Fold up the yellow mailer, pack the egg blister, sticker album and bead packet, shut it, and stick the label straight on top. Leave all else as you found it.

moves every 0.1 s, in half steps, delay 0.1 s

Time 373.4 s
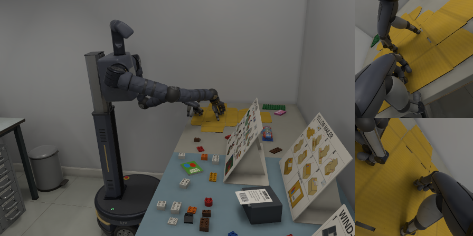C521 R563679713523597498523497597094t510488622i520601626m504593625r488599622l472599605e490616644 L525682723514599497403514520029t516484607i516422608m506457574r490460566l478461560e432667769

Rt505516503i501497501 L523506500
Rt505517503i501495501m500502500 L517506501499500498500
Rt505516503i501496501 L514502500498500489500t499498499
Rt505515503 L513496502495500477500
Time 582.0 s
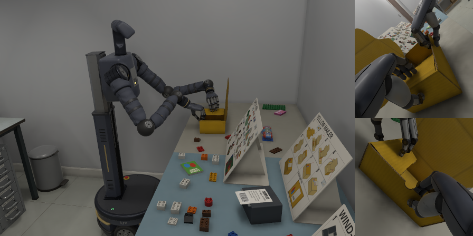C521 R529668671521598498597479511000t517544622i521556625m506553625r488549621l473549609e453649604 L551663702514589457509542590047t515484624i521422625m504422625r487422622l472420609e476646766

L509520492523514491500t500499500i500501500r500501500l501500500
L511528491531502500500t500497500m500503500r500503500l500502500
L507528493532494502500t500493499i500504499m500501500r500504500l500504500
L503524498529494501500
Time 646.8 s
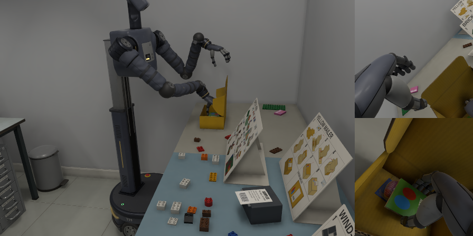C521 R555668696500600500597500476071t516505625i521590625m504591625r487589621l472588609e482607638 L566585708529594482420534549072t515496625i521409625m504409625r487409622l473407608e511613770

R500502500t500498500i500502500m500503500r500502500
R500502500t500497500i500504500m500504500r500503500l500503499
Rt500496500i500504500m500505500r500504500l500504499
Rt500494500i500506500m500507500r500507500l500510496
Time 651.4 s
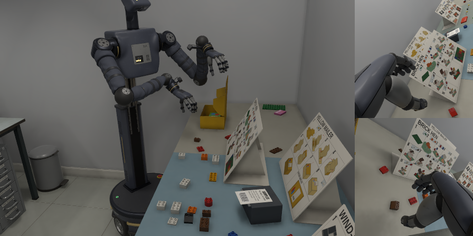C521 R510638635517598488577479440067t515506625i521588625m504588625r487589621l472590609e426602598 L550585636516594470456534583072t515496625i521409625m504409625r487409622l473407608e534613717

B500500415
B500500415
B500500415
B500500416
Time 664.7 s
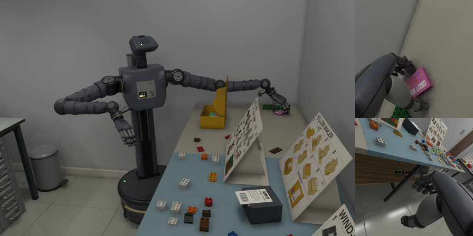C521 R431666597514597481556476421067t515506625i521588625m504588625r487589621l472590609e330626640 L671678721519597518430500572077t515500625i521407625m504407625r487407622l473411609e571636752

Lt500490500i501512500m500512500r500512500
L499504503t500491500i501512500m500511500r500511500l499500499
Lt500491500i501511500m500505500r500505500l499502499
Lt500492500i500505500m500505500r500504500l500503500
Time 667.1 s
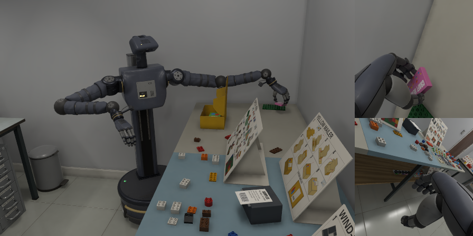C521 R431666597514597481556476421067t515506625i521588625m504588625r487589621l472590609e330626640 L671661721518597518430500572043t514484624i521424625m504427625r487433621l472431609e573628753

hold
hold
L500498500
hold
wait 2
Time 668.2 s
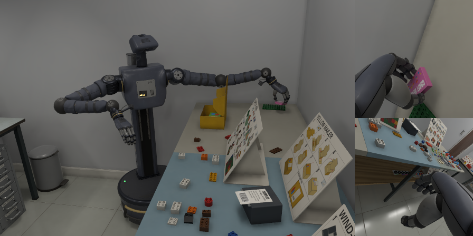C521 R431664597514597481556476421067t515506625i521588625m504588625r487589621l472590609e330624640 L671658721519597518430500572043t515484624i521424625m504427625r487433621l472431609e573626754

R500456500e500458500 L500456500e500458500
R500448500e502454499 L500448500e502452499
R500446500e502454499 L500446500e502452499
R500456500e500458500 L500456500e500458500
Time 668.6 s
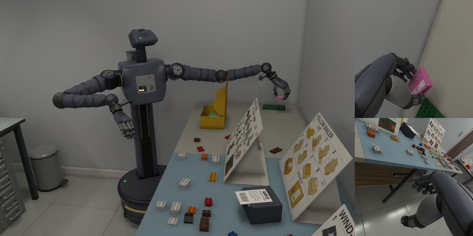C521 R431654597514597481556476421067t515506625i521588625m504588625r487589621l472590609e330615640 L671649721518597518430500572043t515484624i521424625m504427625r487433621l472431609e573617753

R500462500e500460500 L500462500e500462500
R500464500e500462500 L500464500e500464500
R500464500e500464500 L500464500e500464500
R500464500e500464500 L500464500e500464500
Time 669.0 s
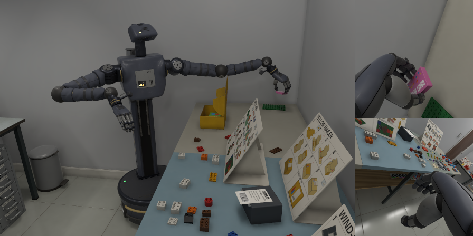C521 R431645597514597481556476421067t515506625i521588625m504588625r487589621l472590609e330606640 L671640721518597518430500572043t515484624i521424625m504427625r487433621l472431609e573608753

R500464500e500466500 L500462500e500464500
R500466500e500466500 L500464500e498466501
R498468501e500466500 L498468501e498468501
R500466500e500464500 L498466501e498466501
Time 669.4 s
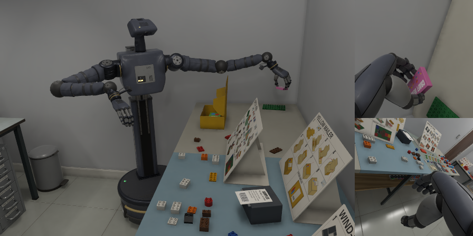C521 R431638597514597481556476421067t515506625i521588625m504588625r487589621l472590609e330598640 L671632721519597518430500572043t515484624i521424625m504427625r487433621l472431609e573600753

R500460500e500462500 L500460500e500460500
R499462498e500464500 L500462500e500462500
R497464499e500464500 L500462500t500485498i500511498m501505499e500464500
R498466501e500466500 L500466500e500466500
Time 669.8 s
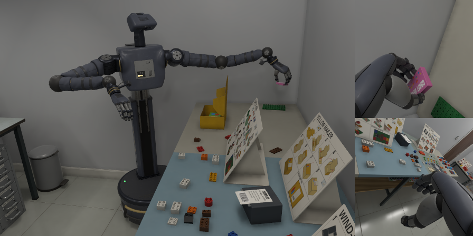C521 R431630597514597481556476421067t515506625i521588625m504588625r487589621l472590609e330591640 L671624721518597518430500572043t515484624i521424625m504427625r487433621l472431609e573592754

R500468500e500468500 L500468500e500468500
R500470500e502470499 L500468500e497468499
R500468500e502466499 L500466500e500466500
R500468500e500466500 L500466500e500468500
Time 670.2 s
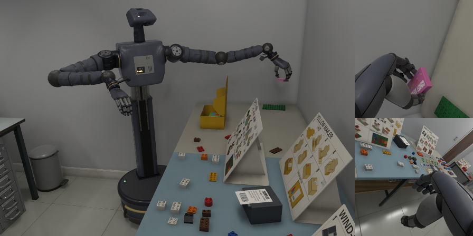C521 R431623597514597481556476421067t515506625i521588625m504588625r487589621l472590609e330584640 L671617721518597518430500572043t514484624i521424625m504427626r487433621l472431609e573585753

R500470500e500470500 L498470501e500470500
R500464500e500466500 L498466501e498466501
R500460500e500460500 L500460500e500460500
R498460501e500460500 L500460500e500460500
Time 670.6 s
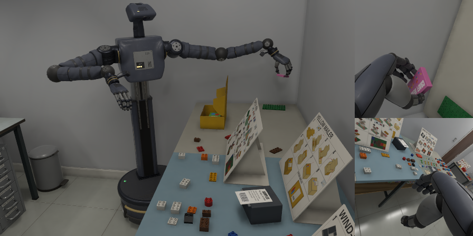C521 R431615597514597481556476421067t515506625i521588625m504588625r487589621l472590609e330576640 L671610721518597518430500572043t514484624i521424625m504427626r487433621l472431609e573578754

R498464501e500464500 L500462500e497462499
R500460500e500462500 L499460498e500462500
R500462500e502462499 L499462498e500464500
R500466500e500466500 L500466500e500466500
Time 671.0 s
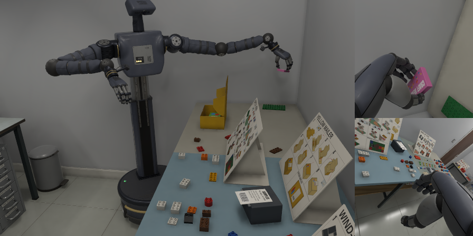C521 R431607597514597481556476421067t515506625i521588625m504588625r487589621l472590609e330568640 L671602721519597518430500572043t514484624i521424625m504427626r487433621l472431609e573570753

R500468500e500466500 L500466500t502485498e500466500
R500466500e500466500 L500466500e500466500
R500470500e500468500 L498468501e498468501
R498478501e501470502 L498476501e498472501
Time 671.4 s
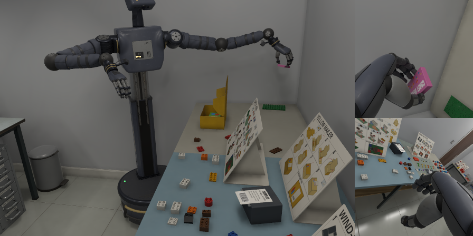C521 R431600597514597481556476421067t515506625i521588625m504588625r487589621l472590609e330560640 L671594721518597518430500572043t515484624i521424625m504428626r487433621l472431609e573562753

R498486501e500480500 L500488500e497480499
L500496500
hold
hold
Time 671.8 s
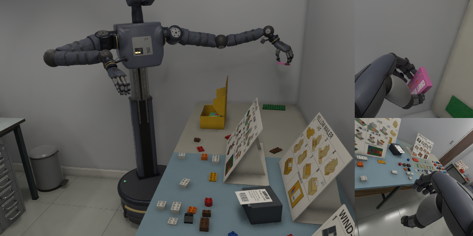C521 R431597597514597481556476421067t515506625i521588625m504588625r487589621l472590609e330556641 L671591721518597518430500572043t515484624i521424625m504428626r487433621l472431609e572558754

hold
L484502501499506498500
L466506502499510498500
L460508508499510498500
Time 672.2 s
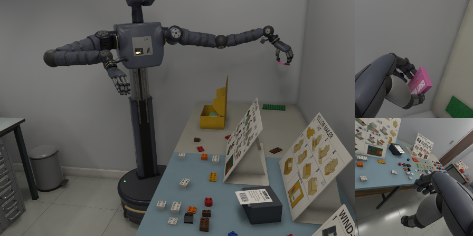C521 R431597597514597481556476421067t515506625i521588625m504588625r487589621l472590609e330556641 L670591721519597517432501573043t515484624i521424625m504428626r487433621l472431609e572559755

L460506511499510498500
L441512511498516497500
L415518515497520495500
L399522523498520497500
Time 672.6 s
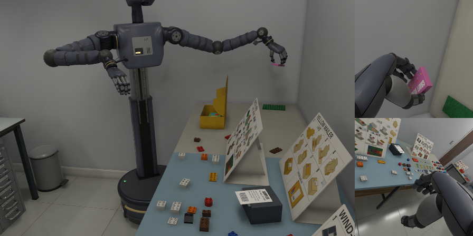C521 R431596597514597481556476421067t515506625i521588625m504588625r487589621l472590609e330556641 L660593722523596514439503579043t515484624i521424625m504428626r487433621l472431609e566571763

L393522524499518498500
L393524524497516499500
L394526523497512499500
L396528522498510501500
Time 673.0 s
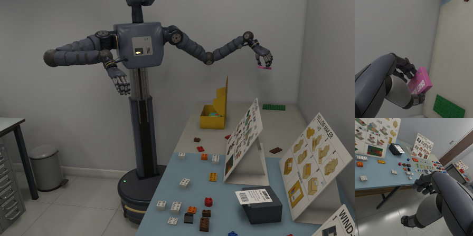C521 R431596597514597481556476421067t515506625i521588625m504588625r487589621l472590609e330556641 L638598728528596509450506586043t515484624i521424625m504428626r487433621l472431609e551590771

L396528522499508503500
L396528522499506503500
R500500500 L395528520498506504500
L397530519497506502500
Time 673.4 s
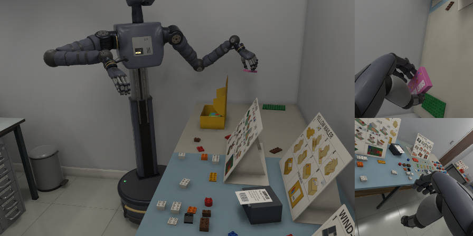C521 R431596597514597481556476421067t515506625i521588625m504588625r487589621l472590609e330556641 L616604733529595507454507589043t515484624i521424625m504428626r487433621l472431609e533602778

L397530519498506504500
L397530517496508505500
L395530513493510504500
L394530511493514504500
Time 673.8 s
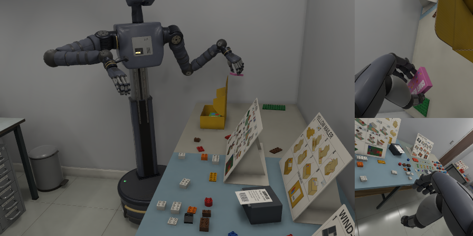C521 R431596597514597481556476421067t515506625i521588625m504588625r487589621l472590609e330556640 L594610738528596504458508590043t515484624i521424625m504428626r487433621l472431609e512609782

L395530509493516504500e394512495
L396532503491520505500e395506490
L396532499490524506500e396492499
L397532489488528507500e398464525
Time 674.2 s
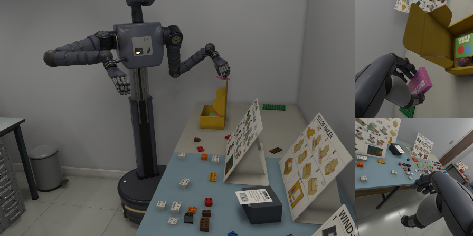C521 R431596597514597481556476421067t515506625i521588625m504588625r487589621l472590609e330556640 L571616741526596497468512594043t515484624i521424625m504428626r487433621l472431609e488612781

L399532481486532508500e406442546
L408532465485534509500e429434549
L420532446484534508500e458440547
L442532425486530504500e494454544
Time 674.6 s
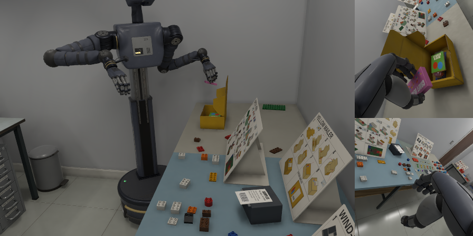C521 R431596597514597481556476421067t515506625i521588625m504588625r487589621l472590609e330556640 L549623737519597484489518598043t515484624i521424625m504428626r487433621l472431609e468601789

L465530406489524502500e531474539
L490532396494516499500e565492533
L506536395499510494500e574520506
L517542398503504489500e571544477
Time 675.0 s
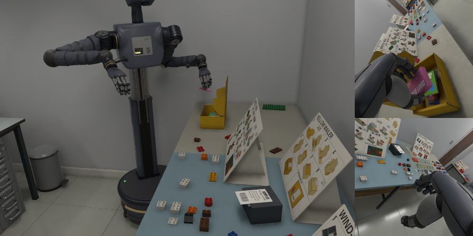C521 R431596597514597481556476421067t515506625i521588625m504588625r487589621l472590609e330556641 L541629719515596475506524597043t515484624i521424625m504428626r487433621l472431609e473595797

L524550403510498486500e577546469
R499500498 L527556415516496483500e581538471
L528556428517494482500e570534468
L520540452512494485500e544524473
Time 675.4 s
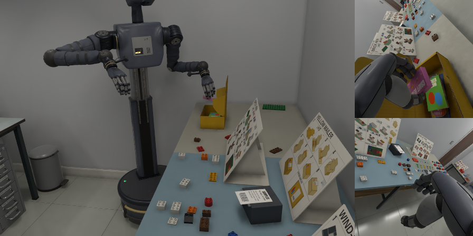C521 R431596597514597481556476421067t515506625i521588625m504588625r487589621l472590609e330556641 L546640700524595482508516598043t515484624i521424625m504428626r487433621l472431609e490603793

L508516479
hold
L499498498500500500500
hold
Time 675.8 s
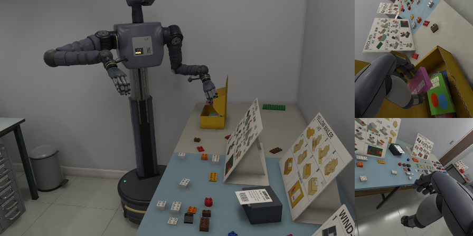C521 R431596597514597481556476421067t515506625i521588625m504588625r487589621l472590609e330556640 L549645694530595488506510599043t515484624i521424625m504428626r487433621l472431609e495606789

hold
hold
hold
L504532500500500493500e508492509
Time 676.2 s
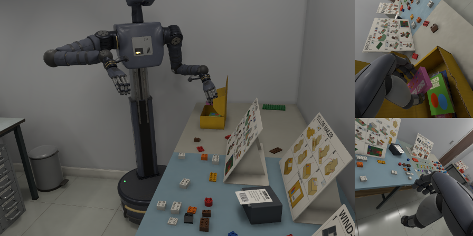C521 R431596597514597481556476421067t515506625i521588625m504588625r487589621l472590609e330556640 L549645694530595489506510599043t515484624i521424625m504428626r487433621l472431609e495606789

L507564500500500486500e504492510
L510578501502500485500e490502499
L510572501502500485500e491504494
L504554500
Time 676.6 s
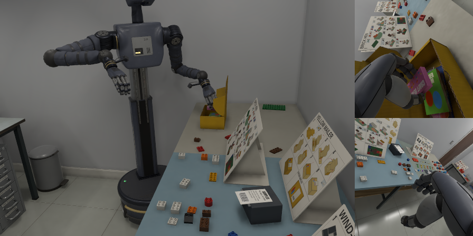C521 R431596597514597481556476421067t515506625i521588625m504588625r487589621l472590609e330556640 L551655694538592489507509599043t515484624i521424625m504428626r487433621l472431609e495606790

L500534500t502488499i499508499m500504499
L500516500t501496500i500503500m500501500
Lt500501500i500499500m500499500r500499500l500499500
Lt499502500i500498500m500497500r500497500l500497500
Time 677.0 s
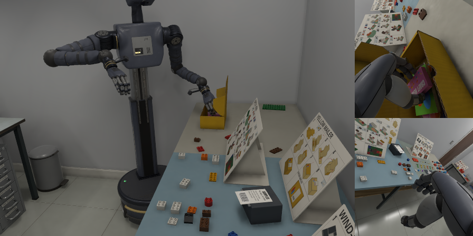C521 R431596597514597481556476421067t515506625i521588625m504588625r487589621l472590609e330556641 L551664694541591490507508599044t516484625i521424626m504428626r487433621l472431609e495606789

Lt499503500i500497500m500496500r500496500l500496500
Lt500504500i500496500m500495500r500495500l500495500
Lt500508500i500491500m500488500r500485501l500482500
Lt500506500i500493500r500485501l500484500
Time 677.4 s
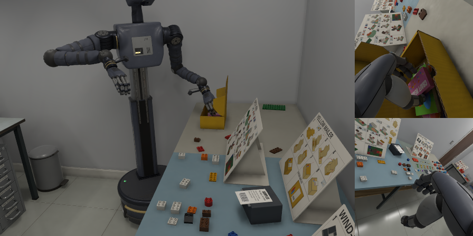C521 R431596597514597481556476421067t515506625i521588625m504588625r487589621l472590609e330556641 L551664694541591490507508599051t515488625i521420626m504424626r487429621l473427609e495606789

Lr500488500
hold
Lt500499500
Lt500499500
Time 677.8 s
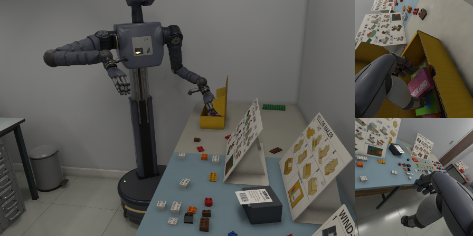C521 R431596597514597481556476421067t515506625i521588625m504588625r487589621l472590609e330556641 L551664694541591490507508599065t515493625i522414626m504413626r487414621l473412609e495606789

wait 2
L496468500
L492434503
L489414502503498508500t500495500i499502500m500502500
L489410502506496517500t500499500r500501500l500501500
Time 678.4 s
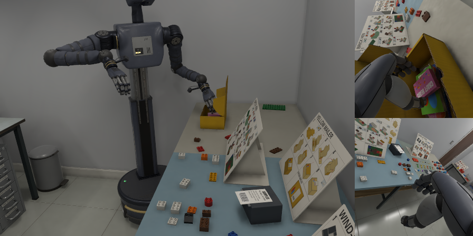C521 R431596597514597481556476421067t515506625i521588625m504588625r487589621l472590609e330556641 L551657694541590490507508599064t515493625i522414626m504413626r487413621l473412609e495605790

L491420501507494526500t500496500
L496434500508494532500t500500499i500501500m500501500r500502500l500502500e554504488
L497442499509494537500t500496500i500502500m500501500e561506481
L495442496507494538500t499500500m500502500r500502500l500502500e566504478
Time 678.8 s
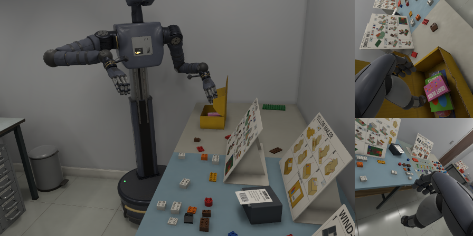C521 R431596597514597481556476421067t515506625i521588625m504588625r487589621l472590609e330556641 L548640694525597495502504600059t515489625i521416626m504415626r487414621l473413609e503605790

L488440489503494536500t500496500i500502500e563504477
L484442482499498533500t500499500i500502500m500503500r500503500l500502500e556506472
L476444468493500530500t500496500m500501500
L468448452484502527500t500499500i500503500m500503500r500503500l500503500
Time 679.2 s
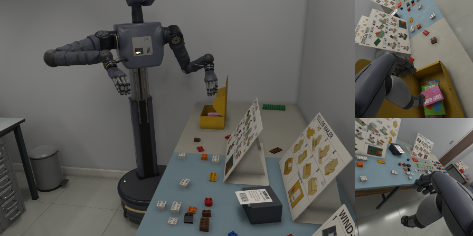C521 R431596597514597481556476421067t515506625i521588625m504588625r487589621l472590609e330556641 L545628692499600498498502600054t515487624i521418626m504417626r487417621l473415609e515606785

L459458434474506516500t500496500i500502500m500501500r500502500
L452472422466508507500t500499500i500503500m500504500r500503500l500503500
L449482414464506499500t500497500m500501500
L450488411463506493500t500493499i500504499m500503499r500503500l500503500
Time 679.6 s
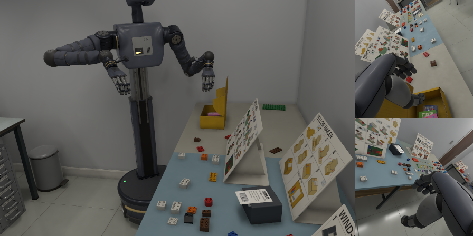C521 R431596597514597481556476421067t515506625i521588625m504588625r487589621l472590609e330556641 L536619678486597482501518598049t515484624i521420626m504420626r487420621l473418609e517611776

L448490408465502489500t500499500i500501500e448538447
L450492408472498489500t500495499i500504499m500503499r500503500l500503500e445538438
L457490416484494489500t500501500i501500500m500500501e463530436
L463486424494488490500t500496500i500503500m500501501r500504500l500503500e493520439
